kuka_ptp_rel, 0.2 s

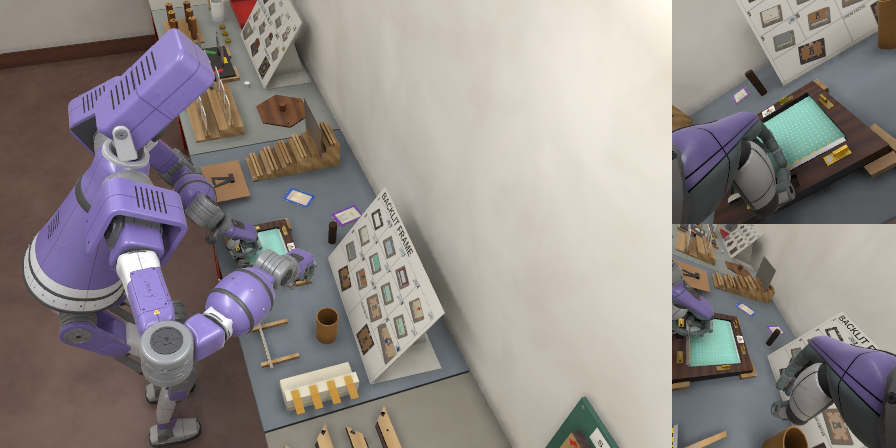R joints -8 89 25 130 90 -43 -9, 402 -251 183, 6 6 -100, 70 71 9, 16, tips 15 32 125, 21 62 126, 4 62 125, -13 63 121. L joints 47 24 -73 130 -5 -102 77, 323 -9 21, -3 -7 -100, -100 -3 3, 0, tips 17 -36 107, 19 -54 108, 7 -44 68, -10 -41 60. Torso joints 443. Base. Camera 150 -1142 1388, 25 63 -73, 95 -32 4

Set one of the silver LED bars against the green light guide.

L: PTP_REL {A1 -0.11, A2 -0.42, A3 -0.27, A4 -0.72, A5 -0.51, A6 -0.12, A7 0.04}
